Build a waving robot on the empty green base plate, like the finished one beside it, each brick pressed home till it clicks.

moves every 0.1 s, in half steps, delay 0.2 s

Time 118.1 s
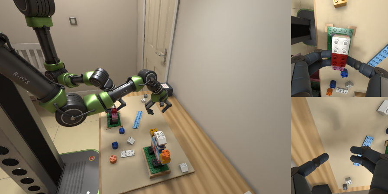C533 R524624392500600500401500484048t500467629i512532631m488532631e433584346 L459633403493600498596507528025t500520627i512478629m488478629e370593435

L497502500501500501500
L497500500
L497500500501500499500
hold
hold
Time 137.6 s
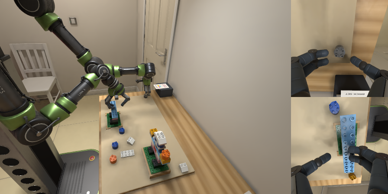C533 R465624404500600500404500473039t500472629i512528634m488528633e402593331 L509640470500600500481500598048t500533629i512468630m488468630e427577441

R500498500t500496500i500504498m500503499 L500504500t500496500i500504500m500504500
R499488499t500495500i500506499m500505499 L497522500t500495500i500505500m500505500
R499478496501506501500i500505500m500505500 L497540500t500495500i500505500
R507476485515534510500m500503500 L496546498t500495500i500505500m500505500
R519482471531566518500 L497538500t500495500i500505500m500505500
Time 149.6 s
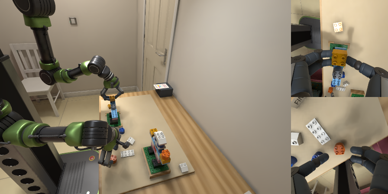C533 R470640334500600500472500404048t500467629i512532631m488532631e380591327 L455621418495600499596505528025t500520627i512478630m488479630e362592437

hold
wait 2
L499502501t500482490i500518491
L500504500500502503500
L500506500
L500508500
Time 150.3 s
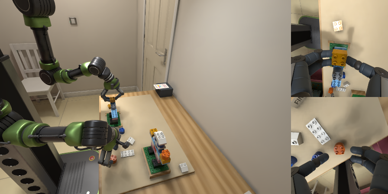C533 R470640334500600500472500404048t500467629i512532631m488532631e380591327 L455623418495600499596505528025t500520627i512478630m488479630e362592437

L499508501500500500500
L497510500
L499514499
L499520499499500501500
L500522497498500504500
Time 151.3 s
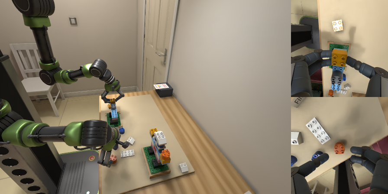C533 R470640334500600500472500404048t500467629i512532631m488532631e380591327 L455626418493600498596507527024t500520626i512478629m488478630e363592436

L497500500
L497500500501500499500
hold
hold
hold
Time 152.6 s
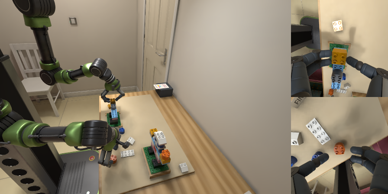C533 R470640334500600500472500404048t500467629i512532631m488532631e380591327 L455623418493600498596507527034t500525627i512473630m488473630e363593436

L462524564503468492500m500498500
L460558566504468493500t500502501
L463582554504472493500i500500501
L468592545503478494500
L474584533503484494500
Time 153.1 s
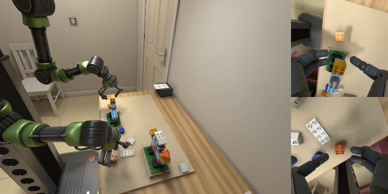C533 R470640334500600500472500404048t500467629i512532631m488532631e380591327 L450627428497600499590503544048t500533629i512468630m488468630e353591437

L480568525502488496500
L487542515
L491522508
hold
hold
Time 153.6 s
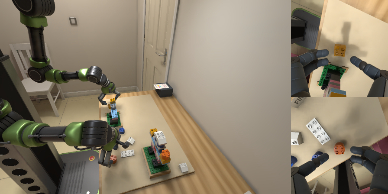C533 R470640334500600500472500404048t500467629i512532631m488532631e380591327 L446639433500600499586501551048t500533629i512468631m488468630e346589437

hold
hold
L500522500t500495500i500504499m500505500
L501544499
L501550499t500495500i500505499m500505500
L500542500t500495500i500505500m500505500
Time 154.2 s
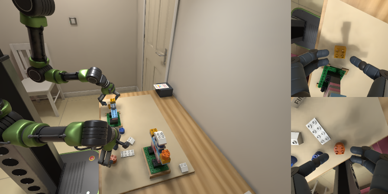C533 R470640334500600500472500404048t500467629i512532631m488532631e380591327 L446642433500600500586500551042t500530629i512471630m488471630e346589437

L500526500t500495500i500505500m500505500
Lt500495500i500505500m500505500
Lt500495500i500505500m500505500
Lt500495500i500505500m500502500
Lt500496498i500502499m500503499
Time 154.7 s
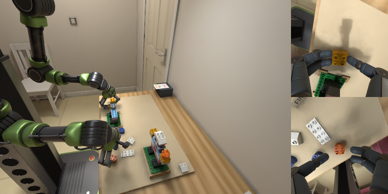C533 R470640334500600500472500404048t500467629i512532631m488532631e380591327 L446648433500600500586500551030t500524629i512477630m488477630e346589437

Lt500488493i500508496m500509496
L500498500t500481487i500514493m500515493
L500490500t500480486i500516492m500517492
L499472499i500517492m500518492
L499450499t500482489
L500418492500500497500t500482490
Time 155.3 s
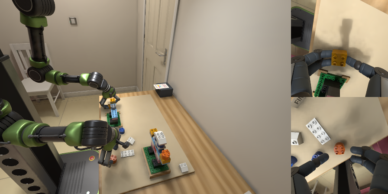C533 R470640334500600500472500404048t500467629i512532631m488532631e380591327 L446647433500600500586500551025t500520627i512478630m488478630e346589437

L502388482502500496500
L508372465500502494500
L514370448499506493500
L524384424497512494500
L533406402496518496500
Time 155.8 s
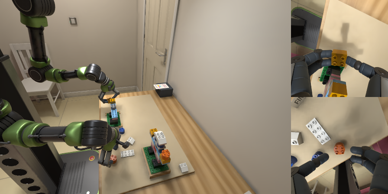C533 R470640334500600500472500404048t500467629i512532631m488532631e380591327 L447629430502600500586498551025t500520627i512478630m488478630e349589439

L544436384496522501500
L548464371497524506500
L553490364498526510500
L551508363500526511500
L548524371500522511500
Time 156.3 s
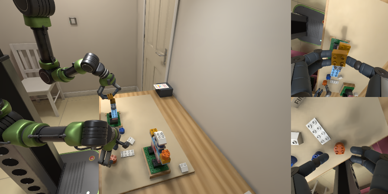C533 R470640334500600500472500404048t500467629i512532631m488532631e380591327 L454615413504600498591498542025t500520627i512478630m488478630e362592438

L541534386501518510500
L527538421501512507500
L514536456
L506526483
Lt500482491i500518491m500518491
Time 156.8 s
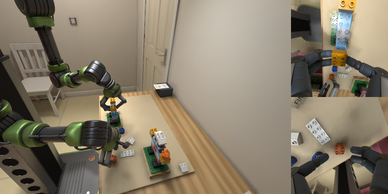C533 R470640334500600500472500404048t500467629i512532631m488532631e380591327 L463619389496600499596504528025t500520627i512478630m488478630e380593429

hold
hold
L497500500
hold
hold
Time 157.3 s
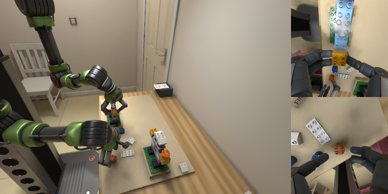C533 R470640334500600500472500404048t500467629i512532631m488532631e380591327 L464623387495600499596505527025t500521628i512479630m488479630e381593428

hold
L499502501497500500500
L499504501
L499506501
L499508501
L496510501
L496510501
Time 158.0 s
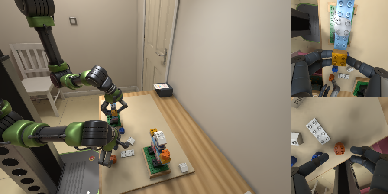C533 R470640334500600500472500404048t500467629i512532631m488532631e380591327 L464623387495600498596505527025t500521628i512479630m488479630e381593429

L496514501
L497518503499500501500
L496522504498500504500
L497526506
hold
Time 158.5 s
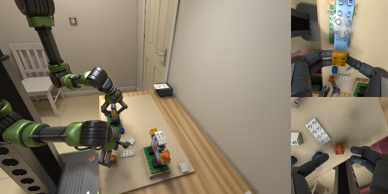C533 R470640334500600500472500404048t500467629i512532631m488532631e380591327 L464625387495600498596505527025t500521628i512479629m488479630e380593429

hold
L497510503t500481488i500516493m500517493
L496502501501500501500
L496500501
hold
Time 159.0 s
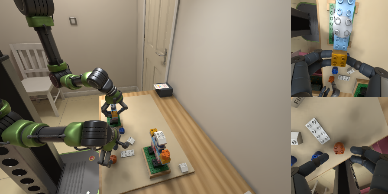C533 R470640334500600500472500404048t500467629i512532631m488532631e380591327 L464626387494600497596506527025t500520627i512478629m488478629e380593429

hold
hold
R497520500t500504500i500496500m500496500 L499500501t500485492i500513495m500513495
R496542501t500505500i500495500m500495500 L499498501t500495498i500505499m500505499
R496550501i500495500m500495500 L499496501t500501500i500499500m500499500
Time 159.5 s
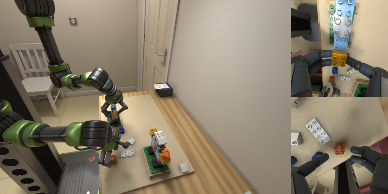C533 R470640334500600500472500404047t500467629i512532631m488532631e380591327 L464626387494600497596507527025t500520627i512478629m488478630e381593429

R499540501t500505500i500495500m500495500 L499492501t500502500i500498500m500498500
R499524501t500505500i500495500m500495500 L499474501t500503500i500497500m500497500
Rt500505500i500495500m500495500 L500452506500496500500t500503500i500497500m500497500
Rt500505500i500495500m500495500 L509444536500478500500t500509501i500492500m500492500
Rt500505500i500495500m500495500 L519452573503456500500i500493500m500493500
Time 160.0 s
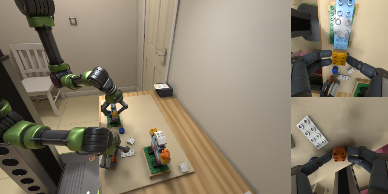C533 R470647334500600500472500404031t500476629i512524631m488524630e379591327 L464623387494600498596507527032t500524627i512475630m488475630e381593428

Rt500505500i500495500m500495500 L526472605504438502500t500507501
Rt500501500i500499500m500499500 L530492624506426503500t500503501
R499498501t500508495i500494496m500494497 L529510629504420502500
R499492501t500516489i500487493m500488494 L528524631504418502500
R497474500t500521485i500483491m500484491 L525532631506418500500
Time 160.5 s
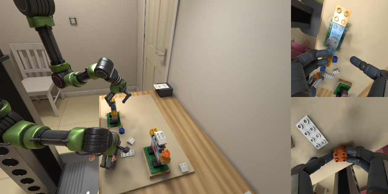C533 R470647334500600500472500404025t500478630i512521631m488521631e379591327 L468617403493600497582507556047t500533629i512468630m488468631e384593428

R498452504500498500500t500519487 L522538631506420500500
R495432527500490500500t500518490i500481490m500482491 L520544631506422497500
R493420556500480503500t500516492 L518548629507424496500
R489416585500470503500m500482490 L514550628509426495500
R488420603500466503500 L513550623509430495500
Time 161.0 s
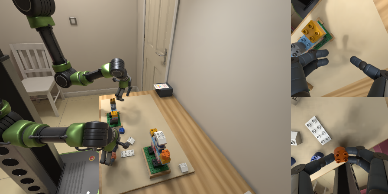C533 R470640336500600500474500403021t500482626i512521631m488521631e379591327 L473624428495600496541506591048t500533629i512468630m488468631e387592430

R485426611499464501500 L510542606509442495500
R484434617499462501500 L505532584507456496500
R483438618499462501500 L502520551504472496500
R482442623497462500500 L498510527
R480446624496464498500
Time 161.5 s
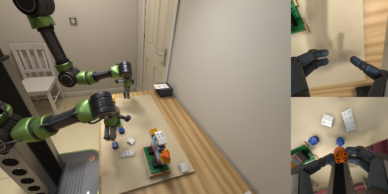C533 R468625358499600498500498400022t500482626i512521631m488521631e387593323 L476633450499600499500501600048t500533629i512468630m488468631e391592433

R479450625493466498500
R480460621492468497500
R480472610492472497500t500516492i500481488m500482489
R485494577493480498500
R489512544
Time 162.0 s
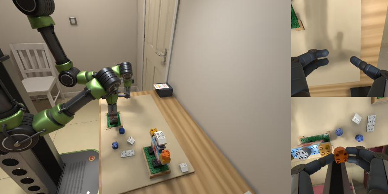C533 R464616382501600493522493403022t500482626i512521631m488521631e400593326 L476634451500600500498500600048t500533629i512468630m488468631e391592433

R494518517 L499498499
hold
R499506499501500499500t500516493
hold
hold
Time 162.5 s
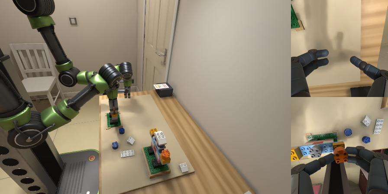C533 R463618387502600491527491404022t500482626i512521631m488521631e402593328 L476634451500600500498500600048t500533629i512468630m488468631e391592433

hold
R499500501496500498500
R497502503492500497500
R497506503
R497508503
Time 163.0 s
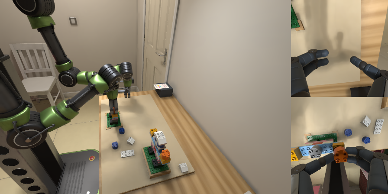C533 R463618387503600491527490404022t500482627i512521631m488521631e402593328 L476634451500600500498500600048t500533629i512468630m488468631e391592433

R497510500
R497510500
R497514500
R499518501499500499500t500516493i500480488m500481488
R497522503496500498500
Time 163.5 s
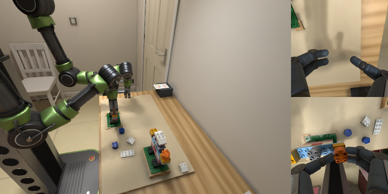C533 R463620388504599488527487404022t500482627i512521631m488521631e402593328 L476634451500600500498500600048t500533629i512468630m488468631e391592433

R497526503
R497522503496500498500
R497520503497500500500t500518489i500482491m500483492
R497510500499500501500
R499502499501500501500
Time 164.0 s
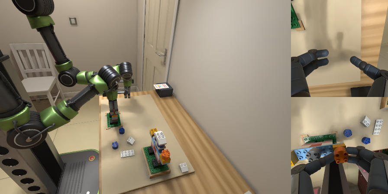C533 R463621388505599486526485405022t500483626i512522630m488522630e402593328 L476634451500600500498500600048t500533629i512468630m488468631e391592433

R497500497
hold
R499500499
hold
R499500499501500501500
hold
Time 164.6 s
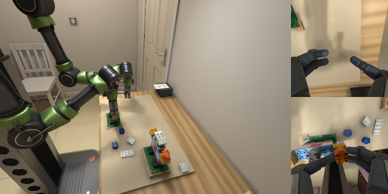C533 R463621388505599486526485405022t500483625i512522631m488522630e402593328 L476634451500600500498500600048t500533629i512468630m488468631e391592433

hold
Rt500513493i500485493m500486493
R497498500t500504498i500495498m500495498
R497496500t500499500i500501500m500501500
R499492499t500498500i500502500m500502500
R499474499t500497500i500503500m500503500
R503454494t500497500i500504500m500504500
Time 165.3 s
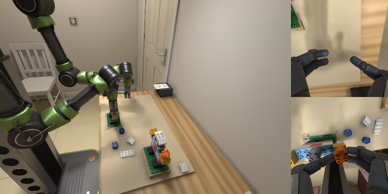C533 R463621388504599486527486405025t500481626i512523631m488523631e402593328 L476634451500600500498500600048t500533629i512468630m488468631e391592433

R522446471507506502500t500491502i500506500m500506500
R542454440511512503500i500504500m500504500
R556486411514514506500t500493503
R560520395510514507500
R558552390i500500499
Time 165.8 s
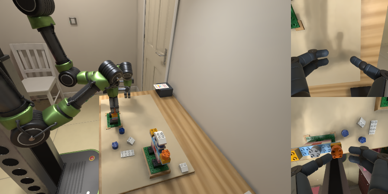C533 R467613383503599490523490403039t500473628i512529631m488529631e404593329 L476634451500600500498500600048t500533629i512468630m488468631e391592433

R552568389503504503500
R548578391501502501500
R544582392503500500500
R541586392501498499500
R538584395503496497500
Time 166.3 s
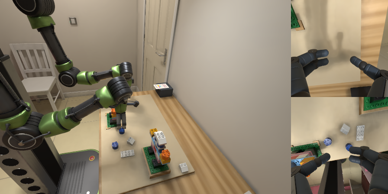C533 R478624362499600494519495402042t500470629i512529630m488529631e403593326 L476634451500600500498500600048t500533629i512468630m488468631e391592433

R532572409502496496500
R524556430502496496500
R514534456
hold
hold
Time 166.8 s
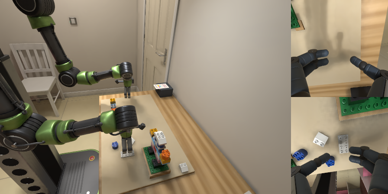C533 R485638344500600497521497402042t500470629i512529630m488529631e403593325 L476634451500600500498500600048t500533629i512468630m488468631e391592433

hold
R499500499
hold
R499504499t500504500i500496500m500496500
R499526501t500505500i500495500m500495500
R499548501t500505500m500495500
R499552501t500505500i500495500m500495500
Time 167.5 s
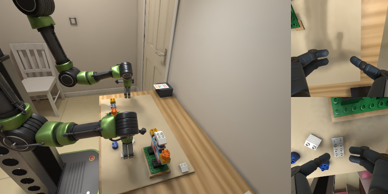C533 R486640342501600496521496402038t500472629i512528630m488527631e403593325 L476634451500600500498500600048t500533629i512468630m488468631e391592433

R499542501t500505500i500495500m500495500
R497526500t500505500i500495500m500495500
Rt500505500i500495500m500495500
Rt500505500i500495500m500495500
R499502499i500495500m500499499
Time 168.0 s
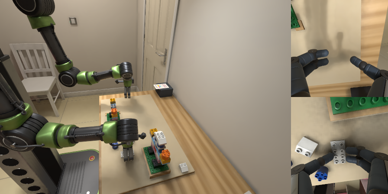C533 R486648343500600496521496402023t500480629i512521630m488520631e403593325 L476634451500600500498500600048t500533629i512468630m488468631e391592433

Rt500505500i500500499m500499499
Rt500505500i500500499
Rt500501499i500498499m500498499
Rt500503498i500496499m500496498
R500500497t500505497i500495498m500493497
R499494499t500506497i500495498
R499476499
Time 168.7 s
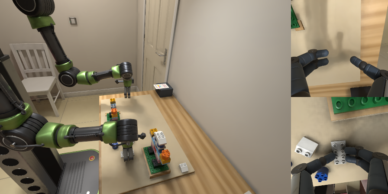C533 R486648343501600496521496402020t500482629i512518630m488520631e403593325 L476634451500600500498500600048t500533629i512468630m488468631e391592433

R499460499i500497499
R497460500
R497474500i500496499
hold
hold
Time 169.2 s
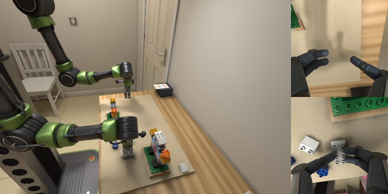C533 R486643343501600496521496402018t500482629i512518630m488518630e403593325 L476634451500600500498500600048t500533629i512468630m488468631e391592433

hold
hold
R501488513499478493500t500505498m500497499
R504478527496454482500
R506470544494422470500
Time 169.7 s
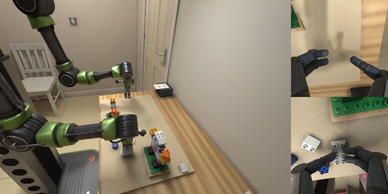C533 R486643343501600496521496402016t500484628i512517630m488517630e403593325 L476634451500600500498500600048t500533629i512468630m488468631e391592433

R507468557491400459500t500502499i500498499
R507472565490386452500m500498500
R505478569490380449500t500502500
R501486571488378450500
R498492568487376452500
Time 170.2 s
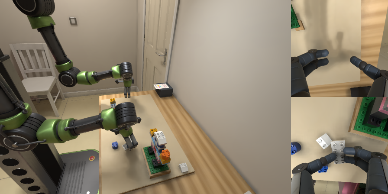C533 R488637352526597498568481429015t500484628i512517630m488516630e401593326 L476634451500600500498500600048t500533629i512468630m488468631e391592433

R497494566485374456500
R493496565483372459500
R490492565480370464500i500498500
R487490565478370468500
R486484563475370474500
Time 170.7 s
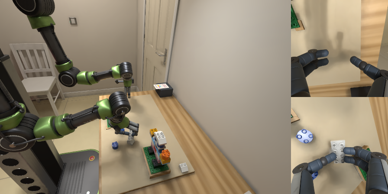C533 R489636365547586522588452501015t500484629i512516630m488516630e398593325 L476634451500600500498500600048t500533629i512468630m488468631e391592433

R483480563472370477500
R479474565471370481500
R474470566469370482500
R470464567468370484500
R464462567466370485500
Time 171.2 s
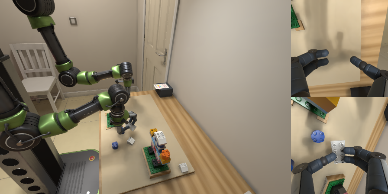C533 R486633377535584542551446567015t500484629i512516631m488516630e400593326 L476634451500600500498500600048t500533629i512468630m488468631e391592433

R462458567468368487500
R457456565469368485500
R455454563471368484500
R451456555472370482500
R447456548472370482500
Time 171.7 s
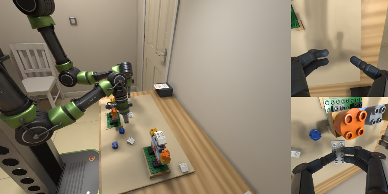C533 R479625391503592540465464586015t500484629i512516631m488516630e407593333 L476634451500600500498500600048t500533629i512468630m488468631e391592433

R444458543472370480500
R440462535472370480500
R437466530472370480500
R437476521474376481500
R440484516476390481500
